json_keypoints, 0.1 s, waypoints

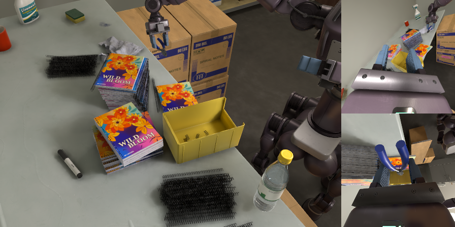R 477 -722 127, 20 41 -89, -91 41 -2, 47. L 553 -79 400, 30 -95 1, -77 -25 -59, 44. Camera 1334 124 939, -51 -46 -73, -68 73 1
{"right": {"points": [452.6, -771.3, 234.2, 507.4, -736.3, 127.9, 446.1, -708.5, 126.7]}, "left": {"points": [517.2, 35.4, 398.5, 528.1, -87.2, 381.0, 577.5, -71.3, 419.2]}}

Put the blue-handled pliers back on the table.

{"right": {"points": [451.3, -772.3, 184.4, 507.3, -736.4, 80.0, 450.9, -712.8, 75.8]}, "left": {"points": [517.0, 34.7, 397.8, 527.8, -87.9, 380.3, 577.2, -72.0, 418.5]}}
